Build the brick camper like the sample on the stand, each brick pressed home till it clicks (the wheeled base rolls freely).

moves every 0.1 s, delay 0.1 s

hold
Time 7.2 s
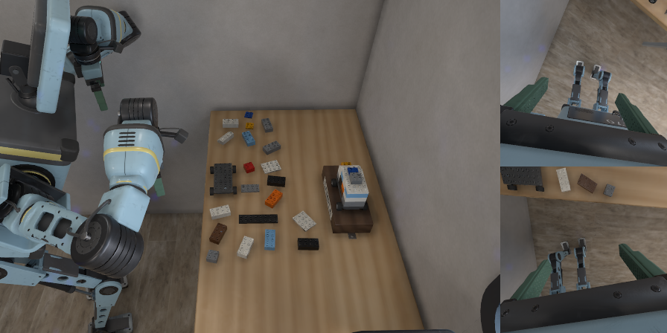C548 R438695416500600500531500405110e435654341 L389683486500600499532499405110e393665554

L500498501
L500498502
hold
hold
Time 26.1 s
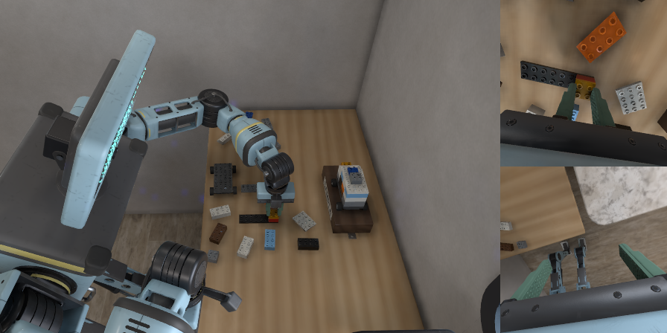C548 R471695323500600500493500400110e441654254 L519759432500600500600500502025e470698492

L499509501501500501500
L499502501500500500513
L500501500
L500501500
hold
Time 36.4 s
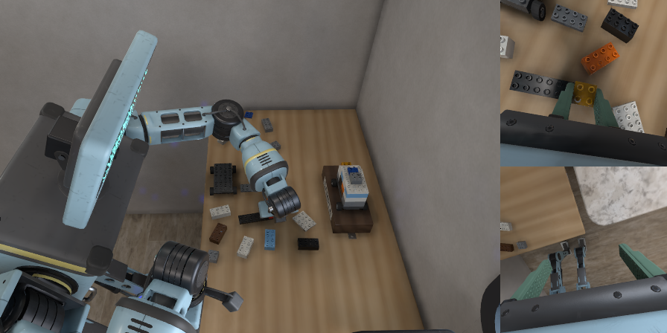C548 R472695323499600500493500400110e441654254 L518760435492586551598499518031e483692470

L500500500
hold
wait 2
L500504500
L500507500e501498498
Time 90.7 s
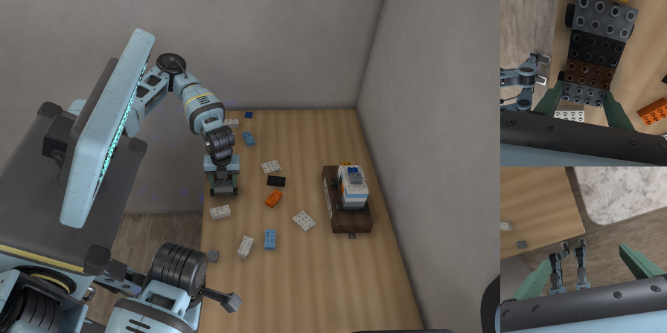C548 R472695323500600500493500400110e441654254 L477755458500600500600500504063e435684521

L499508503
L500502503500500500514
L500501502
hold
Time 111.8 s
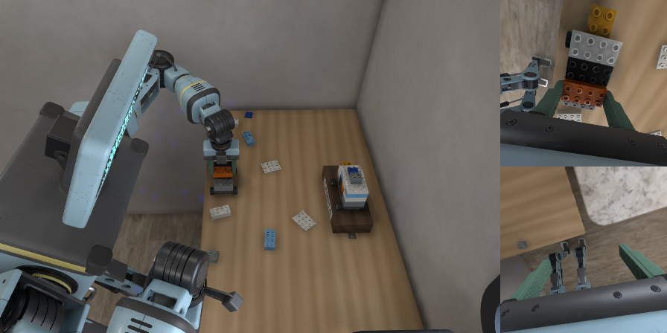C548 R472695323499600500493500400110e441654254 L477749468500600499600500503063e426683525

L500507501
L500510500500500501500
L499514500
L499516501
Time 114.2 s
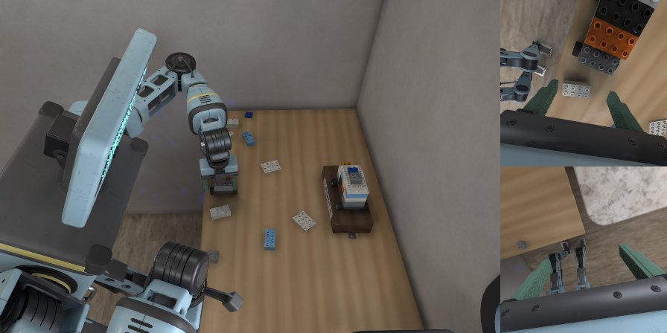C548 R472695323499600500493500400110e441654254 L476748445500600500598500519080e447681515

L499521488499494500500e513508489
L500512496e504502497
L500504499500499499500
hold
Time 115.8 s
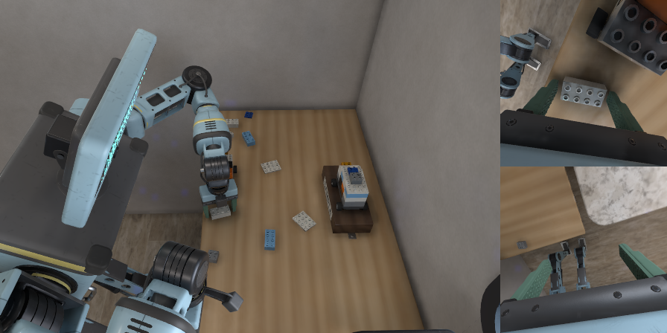C548 R472695323499600500493500400110e441654254 L475765438500600500596500528080e455688509

L500500500500500500460
L500500500500500500460
L500500500500500500460
L500499500500500500490
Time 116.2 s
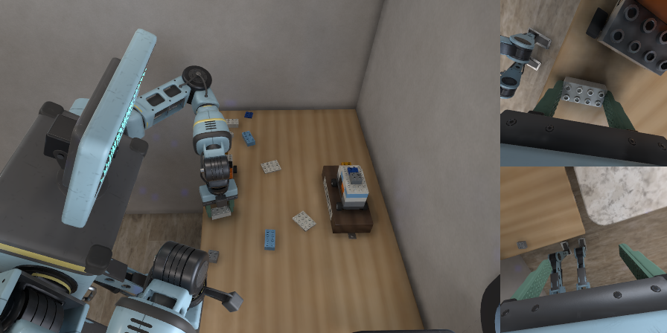C548 R472695323499600500493500400110e441654254 L475765438500600500596500528063e455688509

L500492500500500500490
L500483501500501500490
L500471506500504500500
L501462513500507500500
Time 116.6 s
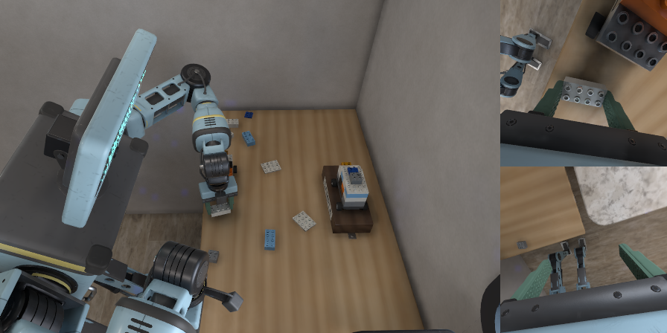C548 R472695323499600500493500400110e441654254 L475759438500600500596500527063e455687510

L502461525500509500500e472481520
L503465535500510501500
L503473541500510501500
L503484541500509500500
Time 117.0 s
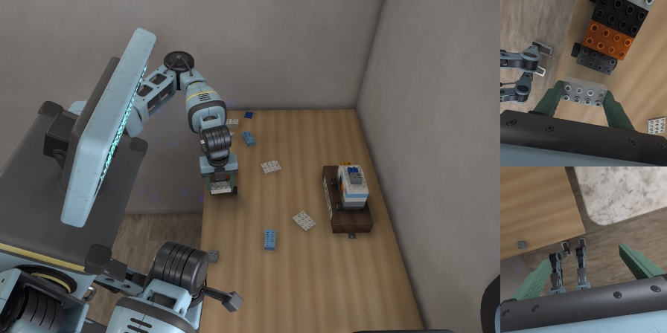C548 R472695323499600500493500400110e441653254 L476743450500600500599500514063e443680517

L503497531500507500500
L502506519500506500500
L501507509
L501503503501501500500
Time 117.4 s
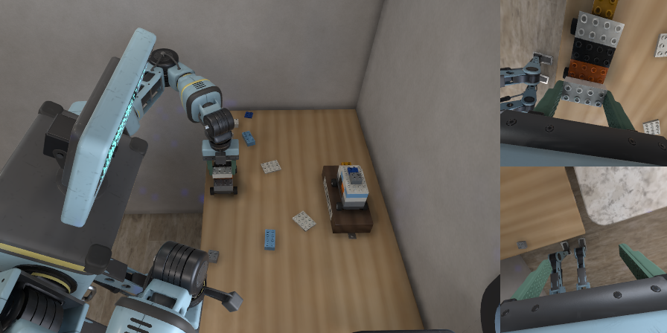C548 R472695323499600500493500400110e441654254 L477743462500600499600500504063e430681523

hold
hold
L500502494
L500504489
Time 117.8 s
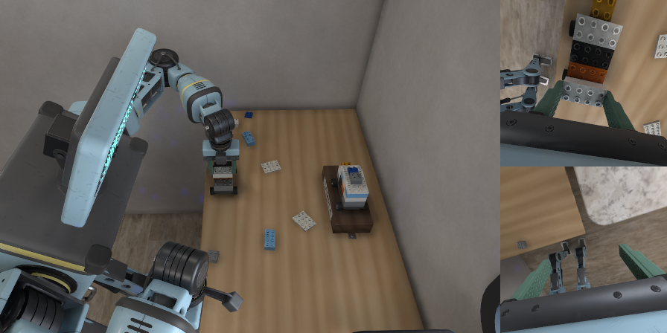C548 R472695323499600500493500400110e441653254 L477743462500600500600500503063e430681523

L501508491
L501512497
L500512501
L500510502
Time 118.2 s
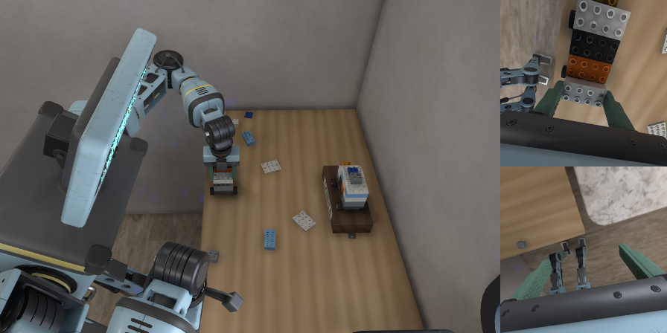C548 R472695323499600500493500400110e441653254 L478747459500600500600500503063e434682522

L500507501
L500506501
L499507501
L499510501
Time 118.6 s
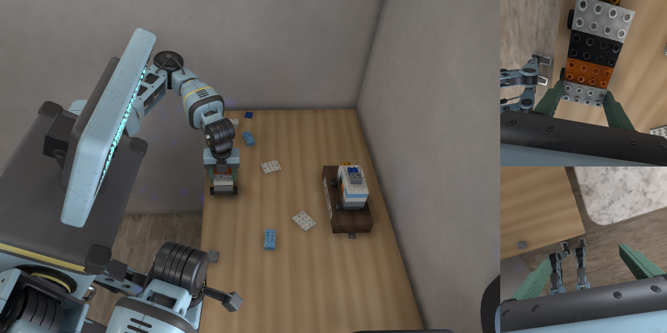C548 R472695323500600500493500400110e441653254 L478749460500600500600500503063e433682522

L499515500499500501500
L498519501
L498520502
hold
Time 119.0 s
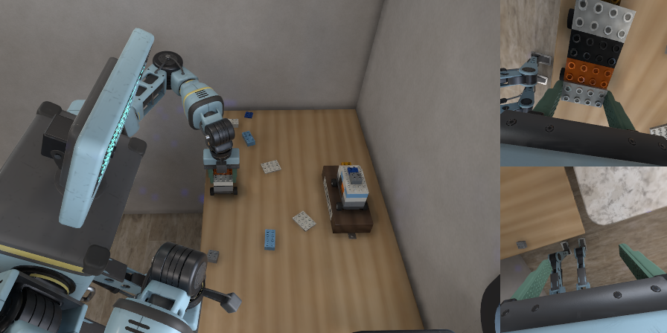C548 R471695323500600500493500400110e441653254 L477750460500600500600500503063e433683522

hold
hold
hold
hold
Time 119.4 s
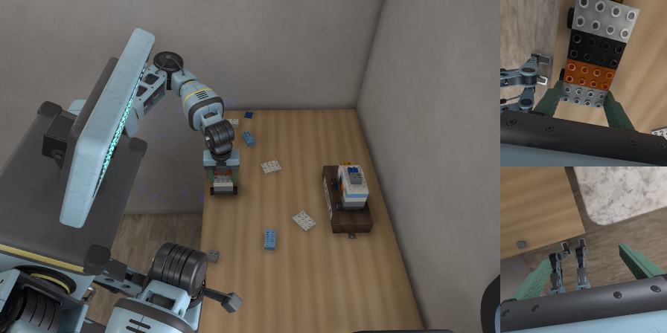C548 R472695323500600500493500400110e441654254 L477751460500600500600500503063e433683522

L500507502
L500502502500500501513
L500501501
L500500500500500500500
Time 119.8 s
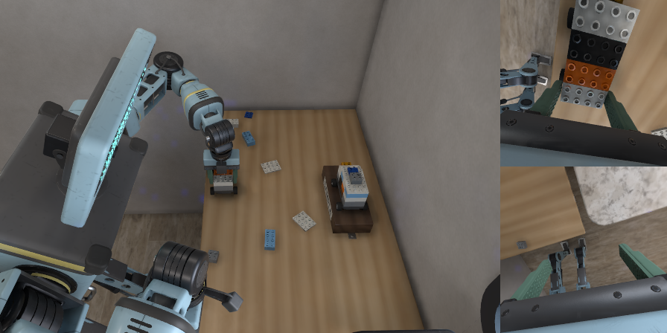C548 R472695323499600500493500400110e441654254 L477751460500600500600500503075e433683522

hold
L500497500
L500488500
L500478503500499500500
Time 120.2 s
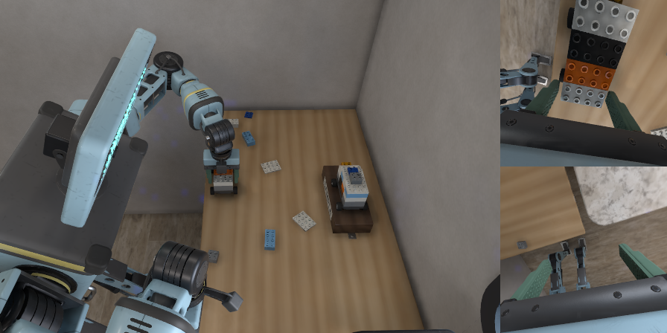C548 R472695323500600500493500400110e441653254 L477750460500600500600500503076e433683522

L499474515500493500500
L499476530500487500500
L499484543500484500500
L498495552500484501500
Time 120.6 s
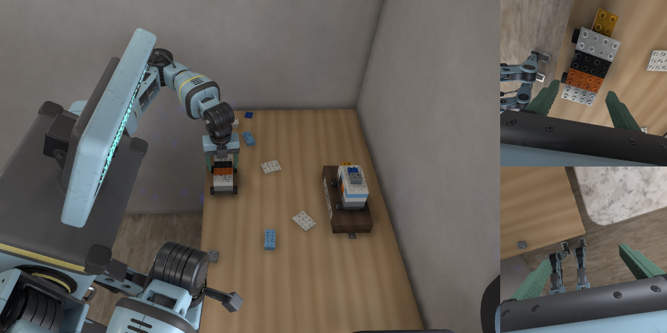C548 R472695323499600500493500400110e441653254 L477740469501600500599500516076e426681524

L498502556500483501500
Re500500500 L499506555500483500500e465508504
L499509554500483500500
L500511554501484500504
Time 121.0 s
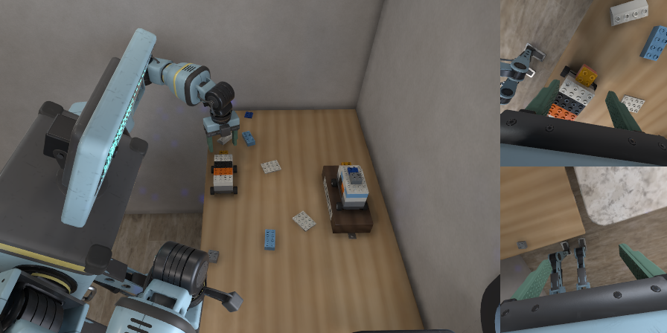C548 R472695323499600500493500400110e441654254 L476741493500600499591501541076e409683527

L499515554501484500500
L499517552500483499500
L499520548500483500500
L499522541501484500500
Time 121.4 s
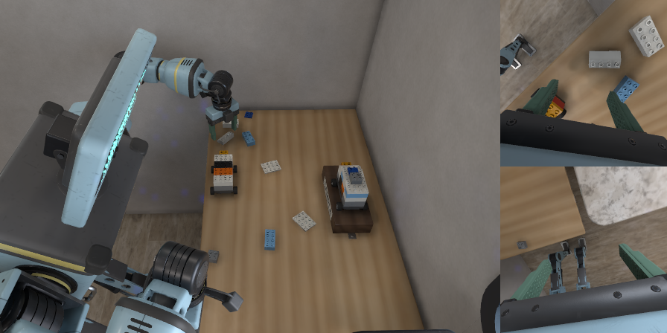C548 R472695323500600500493500400110e441654254 L476748516500600499578500563080e400685527

L500521528501486500500e500502499
L500518516501489500500e501505499
L501511507e501503500
L501503501500498499500e500500500
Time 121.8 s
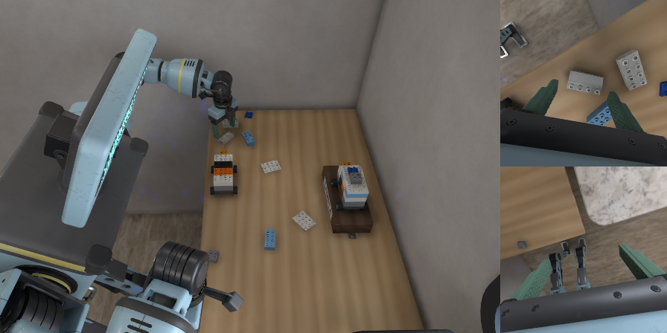C548 R472695323499600500493500400110e441654254 L475756527500600500565500576080e400686527

L500500499
L499500500500500500500
L500501500
L501507500
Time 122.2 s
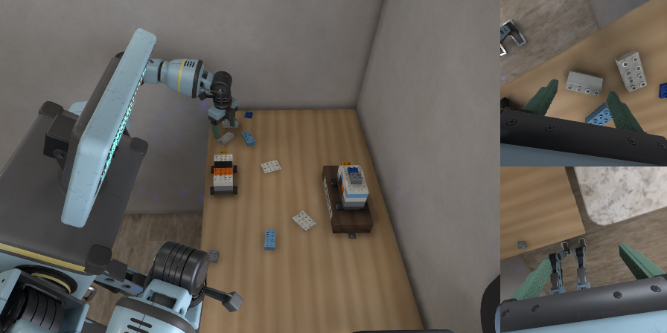C548 R472695323499600500493500400110e441653254 L475756528500600500564500576080e400686527

L501513500
L501517500
L500517500
L500512500
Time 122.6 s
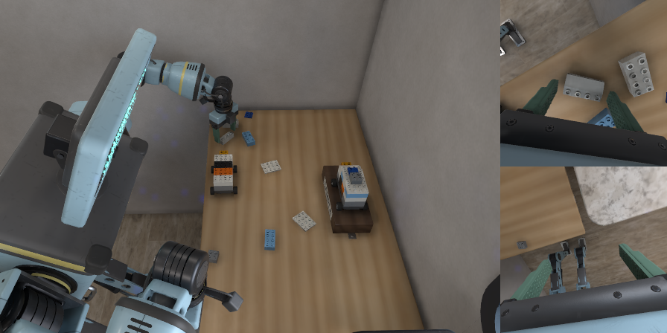C548 R472695323499600500493500400110e441653254 L476762528500600500565500576080e401686527

L500506500500500500460
L500502500500500500460
L500500500500500500460
L500500500500500500460
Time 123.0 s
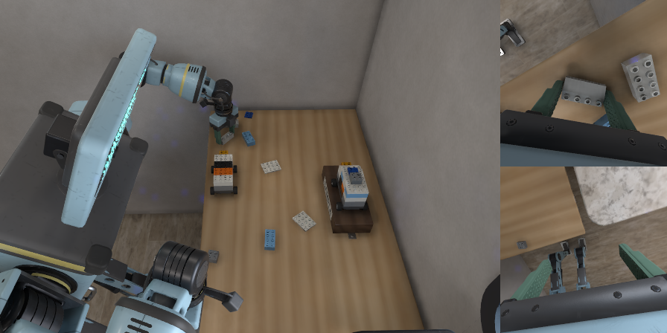C548 R472695323499600500493500400110e441653254 L476765528500600500565500576063e402685527

L500499500500500500490
L500492500500500500490
L500483498500502500490
L500471490500510500500
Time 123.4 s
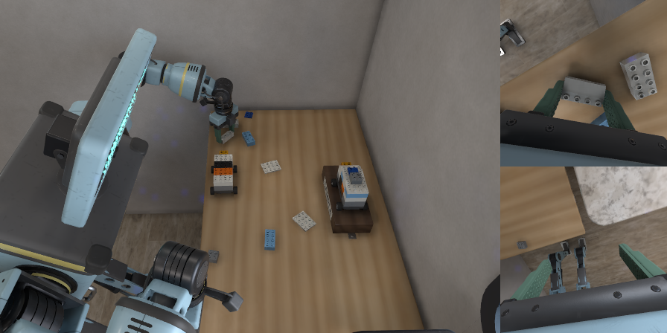C548 R472695323499600500493500400110e441653254 L476762528500600500565500576063e402685527

L500462479500519500500
L500461466500523500500
L500466455500524500500e504501499
L501473448500524501500e511502500
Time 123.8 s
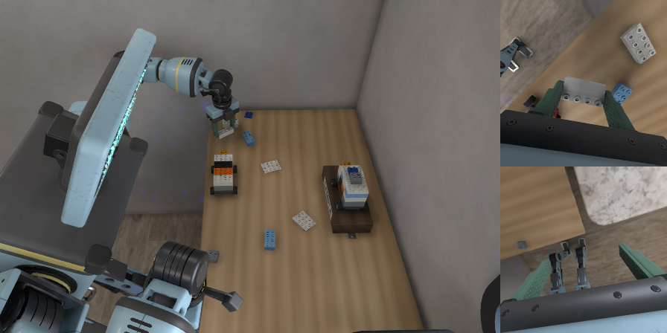C548 R472695323499600500493500400110e441653254 L476747516501600500583499555063e400685527

L501480445500524501500
L501487446500524500500
L501494450500524500500
L501502463499520500500
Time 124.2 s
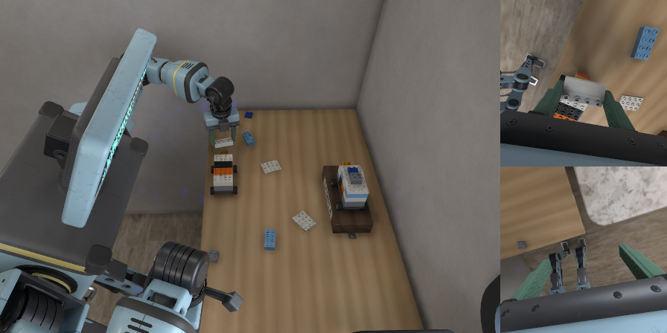C548 R472695323499600500493500400110e441654254 L477739493500600501598499522063e406684527

L500508477499515500500
L500507489499508500500
hold
L500501500
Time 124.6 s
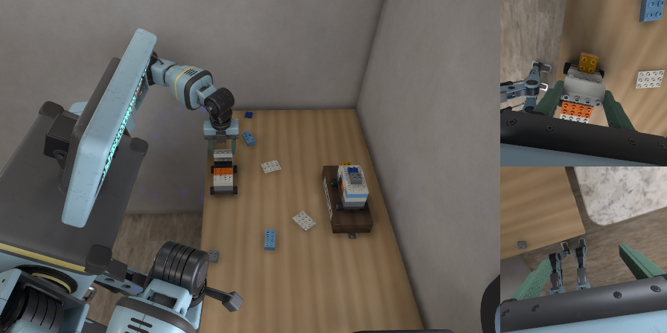C548 R472695323499600500493500400110e441654254 L477741484500600500600500503063e413683527

hold
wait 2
L500505501
L500510501
L500510501
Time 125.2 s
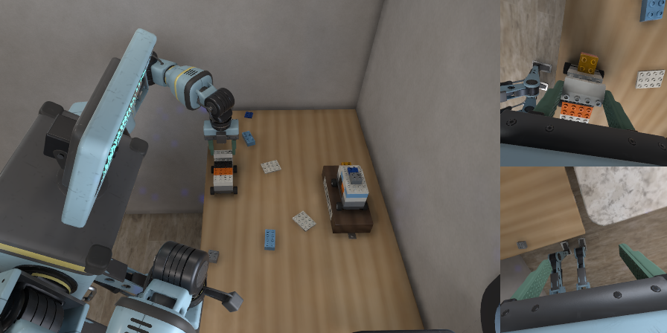C548 R472695323499600500493500400110e441654254 L477742484500600500600500503063e413683527

L500507501
L500506501
L500509500500500501500
L499514500
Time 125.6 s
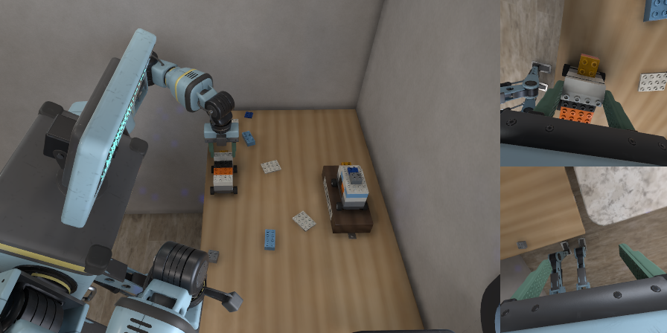C548 R472695323500600500493500400110e441653254 L477745484500600500600500503063e412683527

L499517500
L499515501
hold
hold
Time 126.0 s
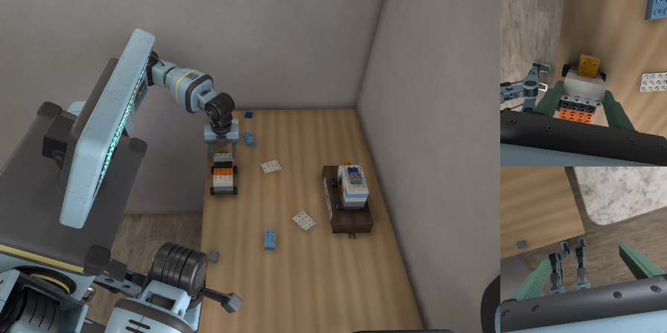C548 R472695323500600500493500400110e441654254 L477746484500600500600500503063e413683527

hold
hold
hold
L499508502
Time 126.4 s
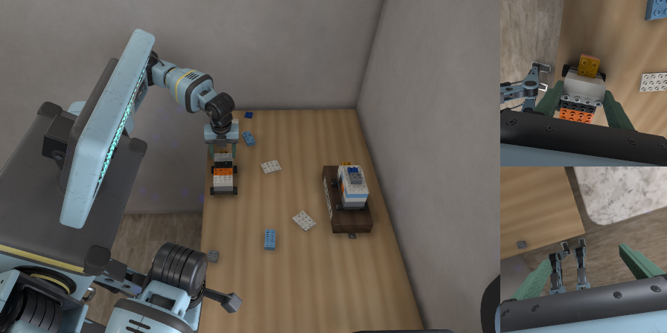C548 R472695323500600500493500400110e441654254 L477746484500600500600500503063e413683527

L500502502500500500514
L500501501
hold
L500499500
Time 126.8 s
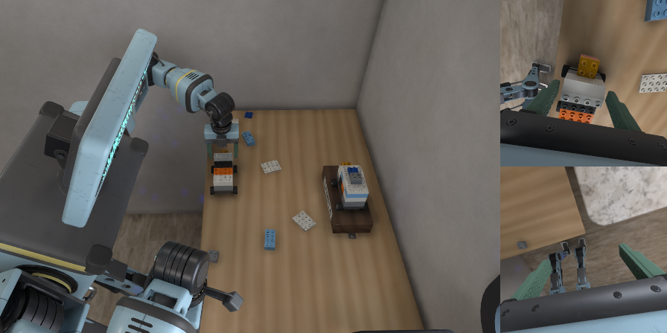C548 R472695323499600500493500400110e441654254 L477746484500600500600500503077e413683527

R500500500 L500497500
L500490500
L501481498500498500500
L507478486501490500500
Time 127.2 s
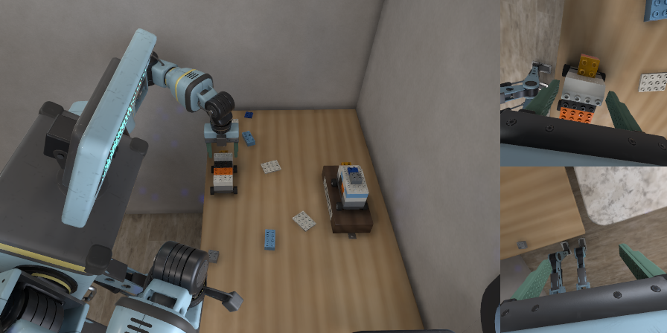C548 R472695323499600500493500400110e441653254 L477744484500600500600500503077e412683527

L515480471500481501500
L522488459500476501500
L526498453500474500500e555490484
L527505450500474500500e557488479
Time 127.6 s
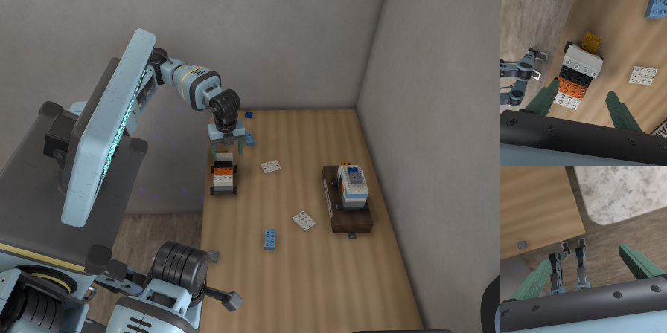C548 R472695323500600500493500400110e441653254 L483736473500600500596500527077e425681525

L526508450500474500500
L526510451500474500500
L526511451500474500500
L526513451500474500500
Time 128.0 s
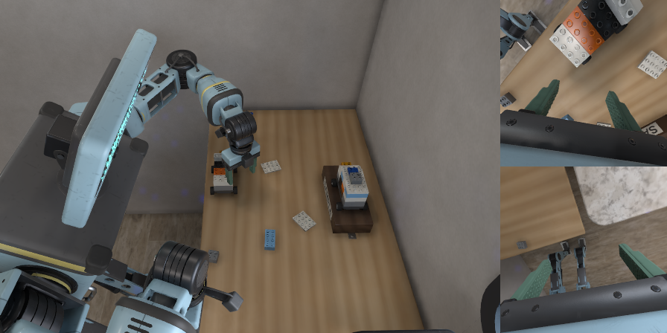C548 R472695323499600500493500400110e441654254 L494739451500600500578500562077e449677514

L526515451500474499503
L526517452500474499500e538504459
L525518453500474500500e534505457
L523519456500474500500e529509458
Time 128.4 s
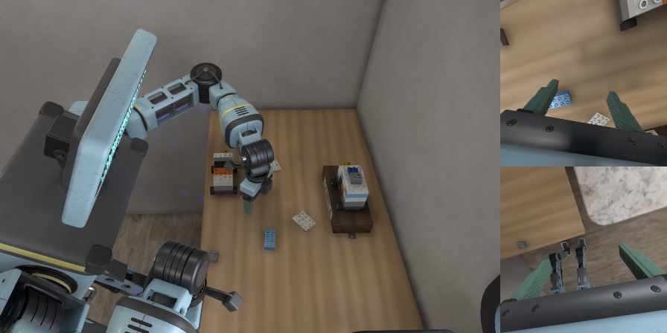C548 R472695323499600500493500400110e441654254 L506746430500600500549500587080e468679496

L520519461500475499500e522510463
L514519473500478499500
L510515484500483499500
L504510494500491500500
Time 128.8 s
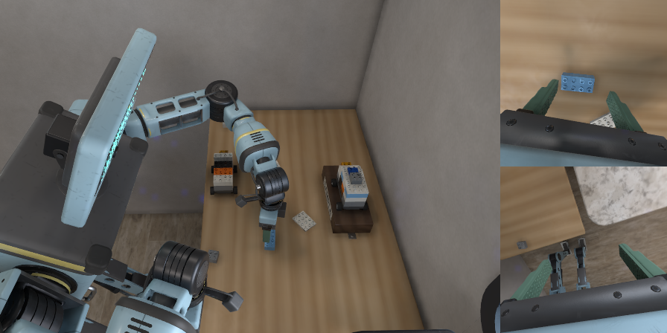C548 R472695323500600500493500400110e441653254 L514754413500600500514500599080e479683480

L502503498
hold
hold
L499507500
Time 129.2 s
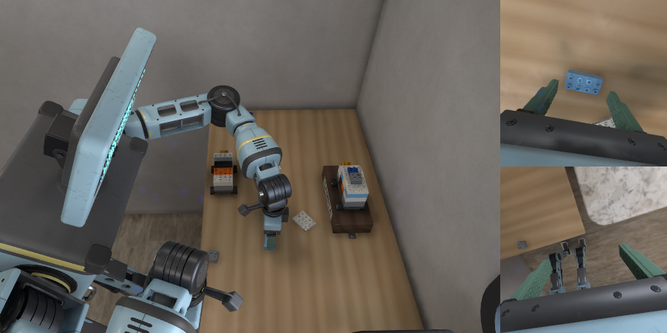C548 R472695323499600500493500400110e441653254 L516756412500600500506500600080e480684478

L499515500
L499519500500501500500
L500517500
L500512500
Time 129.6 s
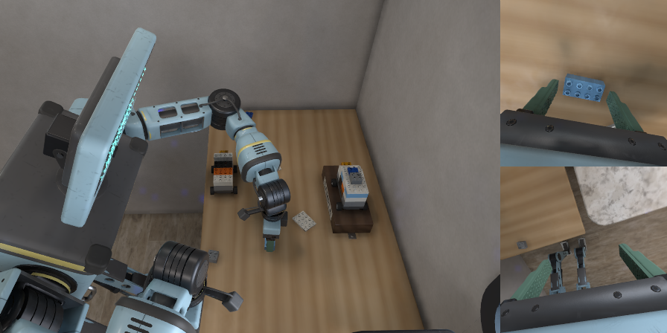C548 R472695323499600500493500400110e441653254 L515763412500600500507500600080e480687477

L501506500500500500460
L500502500500500500460
L500501500500500500460
L500500500500500500460
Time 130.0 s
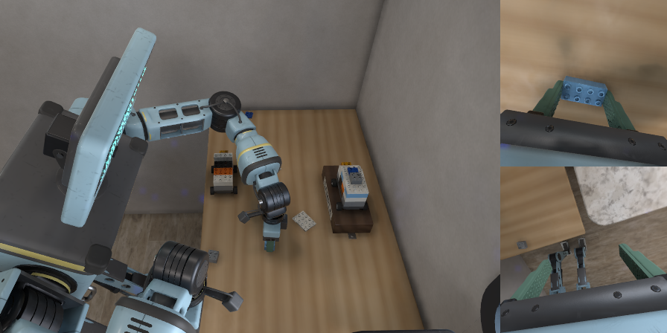C548 R472695323499600500493500400110e441653254 L515765411500600500507500600063e480689477

L500499500500500500490
L500492500500500500490
L499484502500501500490
L495474509500510500500
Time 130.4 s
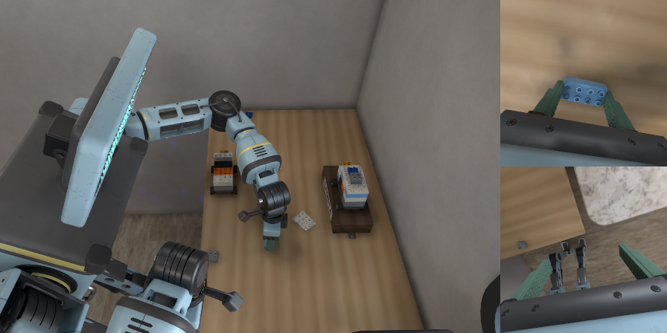C548 R472695323499600500493500400110e441653254 L515763412500600500507500600063e480688477

L490467517499520500500
L483468528499524500500e483480533
L478474537500525500500e478482537
L475479542501526500500
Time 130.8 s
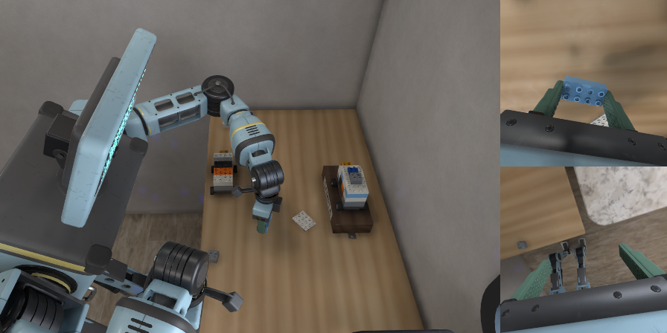C548 R472695323499600500493500400110e441653254 L510750421500600499536501593063e476681486

L474482543500526501500
L474485544500525501500
L474488544500525500500
L474490545500526500500
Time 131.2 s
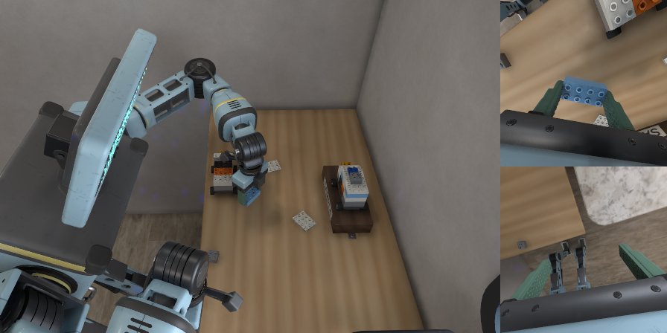C548 R472695323499600500493500400110e441654254 L499742440500600500568500573063e462678504

L474491545500526500500
L474493545501526501500
L474494544501526501500
L475496542500525500500
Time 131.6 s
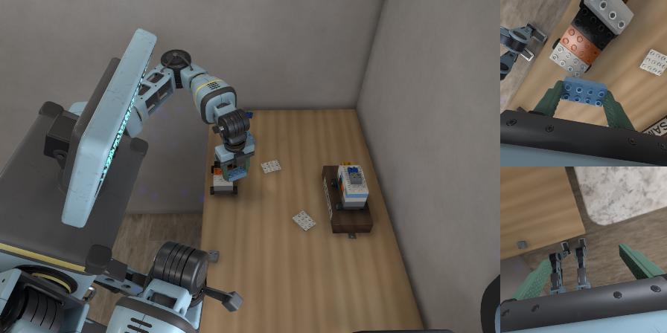C548 R472695323499600500493500400110e441654254 L487738459500600500591500541063e442679518

L477498539500525500500
L482500530500522500500
L488502520500517500500
L494502510500509501500
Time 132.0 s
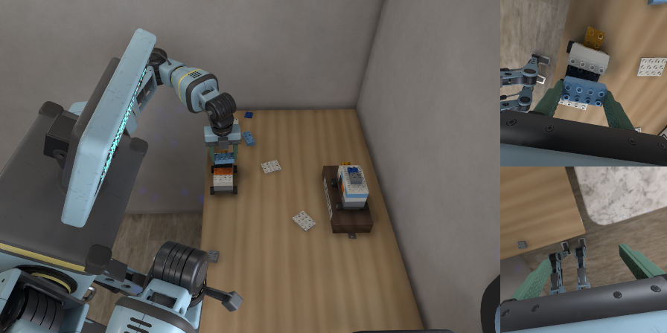C548 R472695323499600500493500400110e441654254 L478738474500600500600500508063e421682526

hold
L501500500501500500500
hold
hold
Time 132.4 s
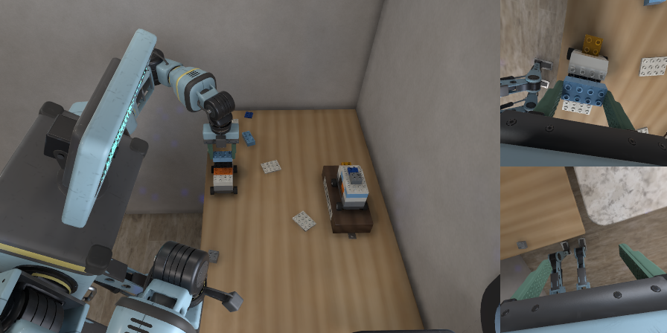C548 R472695323499600500493500400110e441654254 L477738476500600500600500503063e419682526

L500508499
L501515499500501500500
L501515500
L500510502
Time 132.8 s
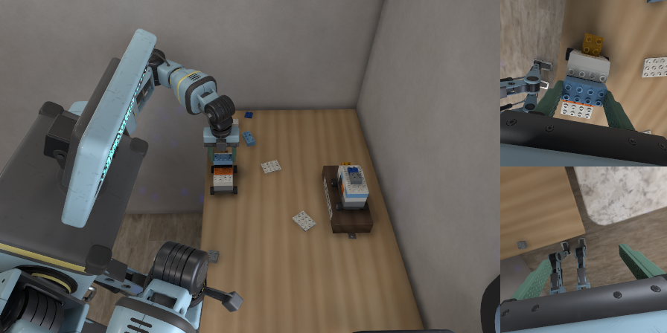C548 R472695323499600500493500400110e441654254 L477742476500600500600500502063e419682526

L500507502
L500506502
L500507500
L499510500499500501500
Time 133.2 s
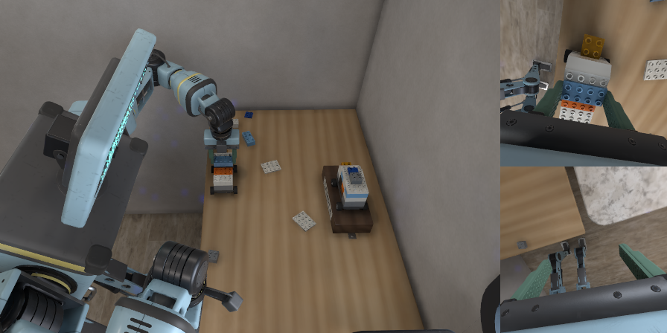C548 R472695323500600500493500400110e441654254 L477744476500600501600500502063e419683526

L499515500
L499519500
hold
L498519502
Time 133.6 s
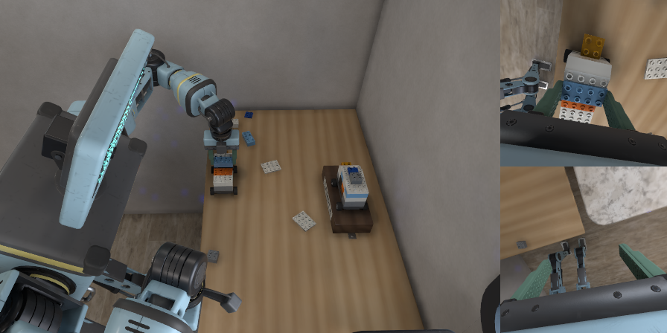C548 R471695323500600500493500400110e441654254 L477745476500600500600500502063e419683526

hold
hold
hold
L499509502
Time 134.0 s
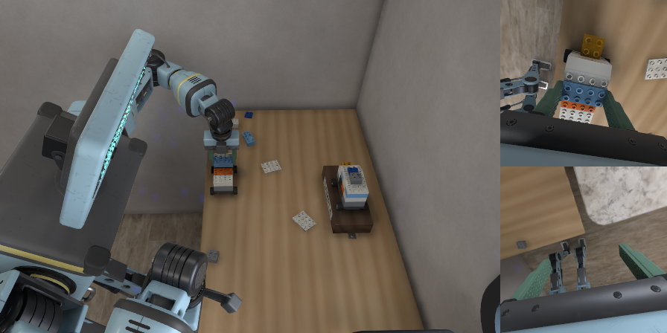C548 R472695323500600500493500400110e441654254 L477745476500600500600500502063e419683526

L500501502500500501500
L500498501
L500496499500500500500
hold
